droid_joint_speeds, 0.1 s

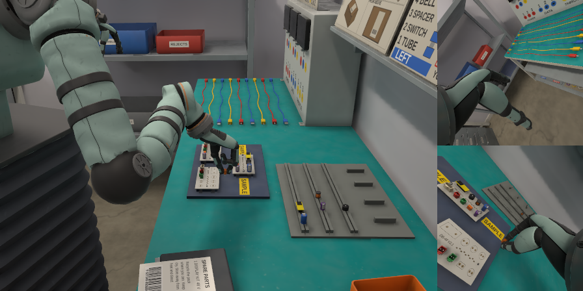R joints -19 31 0 127 31 -114 115, 267 -432 70, 0 0 -100, 36 -93 0, 0, tips 13 33 105, 14 48 106, 6 37 59. L joints 49 12 -21 96 53 -123 78, 554 82 255, 0 0 -100, -100 0 0, 81, tips 13 10 103, 18 -89 104, 3 -89 105. Torso joints 308. Base. Camera -488 -741 511, 83 36 -42, 39 -92 -2

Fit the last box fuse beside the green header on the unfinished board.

[0.13, -0.42, -0.39, 0.06, -0.37, -0.34, 0.18, 0.99, 0.000, 0.000, 0.000, 0.000, 0.000, 0.000, 0.000, 0.000, 0.000, 0.00, 0.00, 0.00, 0.00, 0.00, 0.00, 0.00, 0.00, 0.000, 0.000, 0.000, 0.000, 0.000, 0.000, 0.000, 0.000, 0.000, 0.000, 0.000, 0.000, 0.00]
